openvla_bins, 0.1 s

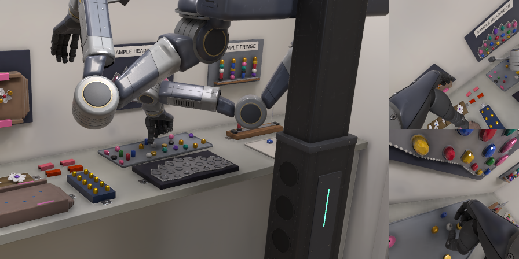R -130 38 1749, -5 93 36, 24 -34 91, 15, tips 17 25 107, 17 68 108, 6 43 74, -10 40 66, -21 39 60. L -300 -173 1392, -5 95 31, 57 28 -77, 96, tips 15 12 123, 21 -106 124, 4 -106 125, -13 -107 122, -28 -104 102. Base. Camera 1434, 6 -95 -31

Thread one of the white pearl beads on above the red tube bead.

128 132 130 128 128 128 40 128 128 128 128 128 128 128 128 128 128 128 128 128 128 128 128 128 128 128 128 128 255 128 128 128 128 128 128 128 128 128 128 128 128 128 128 128 128 128 128
